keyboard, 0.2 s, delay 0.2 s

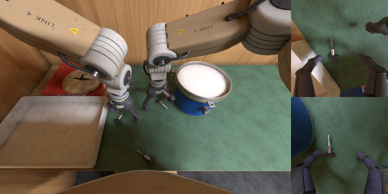R 51 448 298, 5 100 4, -82 6 -57, 98, tips 0 -58 146, 0 56 146. L -93 435 227, -7 100 3, 91 7 -41, 97, tips 0 58 146, 0 -56 147. Base. Head 0 53. Camera 485, 0 80 59, 100 0 0

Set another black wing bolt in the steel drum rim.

R> x30 thumb 0 5 0 index 0 -8 -10 L> x27 thumb 0 -5 0 index 0 7 -8
